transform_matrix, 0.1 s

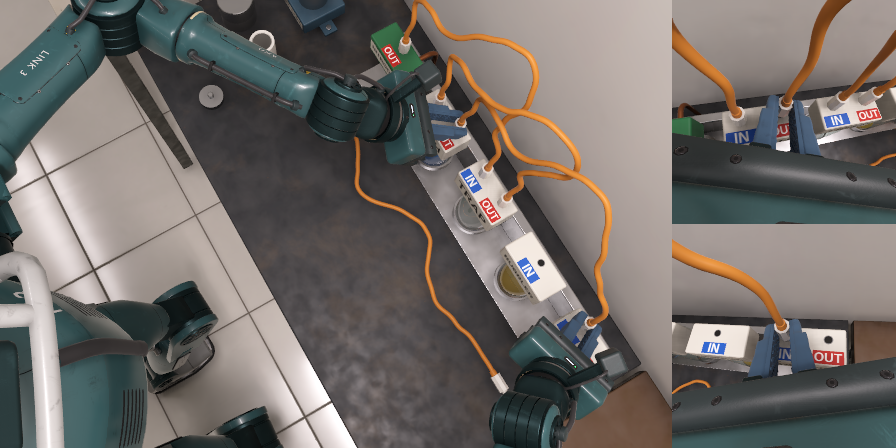R 634 -233 196, 75 20 -63, 26 -97 0, 13. L 635 82 199, 73 -25 -63, -35 -94 -3, 13. Base. Camera 320 -148 1140, 11 20 -97, 87 -50 0
right matrix: 0.609 0.258 0.750 0.634 0.162 -0.966 0.202 -0.233 0.777 -0.001 -0.630 0.196; gripper: 0.013
left matrix: 0.582 -0.349 0.734 0.635 -0.245 -0.937 -0.250 0.082 0.775 -0.034 -0.631 0.199; gripper: 0.013
base: 0.000 0.000 0.000

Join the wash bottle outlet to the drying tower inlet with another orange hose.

right matrix: 0.633 0.258 0.730 0.633 0.163 -0.966 0.200 -0.233 0.757 -0.007 -0.653 0.180; gripper: 0.000
left matrix: 0.603 -0.350 0.717 0.634 -0.250 -0.936 -0.247 0.081 0.758 -0.030 -0.652 0.181; gripper: 0.000
